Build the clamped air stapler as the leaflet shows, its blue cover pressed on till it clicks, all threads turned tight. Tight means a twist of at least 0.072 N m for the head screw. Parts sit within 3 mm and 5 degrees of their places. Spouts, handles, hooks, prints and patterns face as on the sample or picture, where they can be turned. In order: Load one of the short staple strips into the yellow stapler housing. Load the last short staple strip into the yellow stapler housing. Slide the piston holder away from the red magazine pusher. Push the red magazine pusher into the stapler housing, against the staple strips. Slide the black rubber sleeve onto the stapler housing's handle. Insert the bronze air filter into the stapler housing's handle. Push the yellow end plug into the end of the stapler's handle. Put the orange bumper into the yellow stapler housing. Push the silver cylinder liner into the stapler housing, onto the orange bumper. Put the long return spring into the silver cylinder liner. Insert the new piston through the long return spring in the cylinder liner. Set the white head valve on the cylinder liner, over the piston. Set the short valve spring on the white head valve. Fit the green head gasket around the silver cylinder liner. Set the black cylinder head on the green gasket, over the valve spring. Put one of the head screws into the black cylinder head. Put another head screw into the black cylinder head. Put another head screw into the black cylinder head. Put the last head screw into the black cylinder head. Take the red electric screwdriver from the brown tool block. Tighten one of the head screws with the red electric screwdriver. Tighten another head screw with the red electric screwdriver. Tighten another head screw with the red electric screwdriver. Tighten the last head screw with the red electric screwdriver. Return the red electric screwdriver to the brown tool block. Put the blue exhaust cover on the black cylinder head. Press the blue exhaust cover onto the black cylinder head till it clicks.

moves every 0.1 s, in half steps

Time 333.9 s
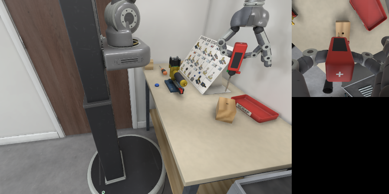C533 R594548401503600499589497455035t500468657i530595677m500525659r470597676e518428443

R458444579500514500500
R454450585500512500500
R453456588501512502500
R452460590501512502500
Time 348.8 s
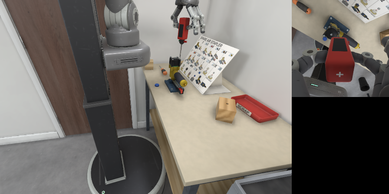C533 R552531471502600498566497425035t500468657i530595676m500525659r470594676e481416420

hold
hold
hold
hold
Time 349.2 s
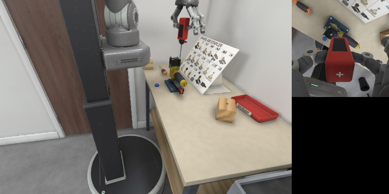C533 R552532471502600498566497425035t500468657i530595676m500525659r470594676e481416420

hold
hold
hold
hold
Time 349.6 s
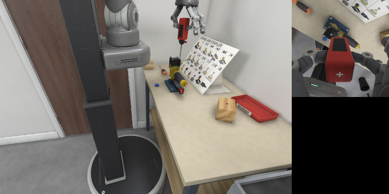C533 R552532471502600498566497425035t500468657i530595676m500525659r470594676e481416420

hold
hold
hold
hold
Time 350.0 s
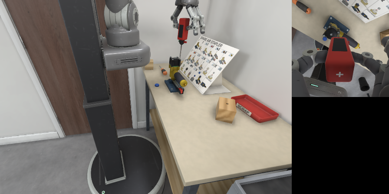C533 R552532471502600498566497425035t500468657i530595676m500525659r470594676e481416420

hold
hold
hold
hold
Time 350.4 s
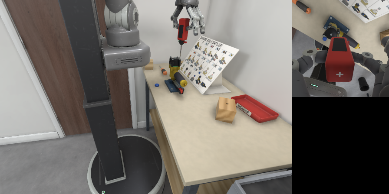C533 R552532471502600498566497425035t500468657i530595676m500525659r470594676e481416420

hold
hold
hold
hold
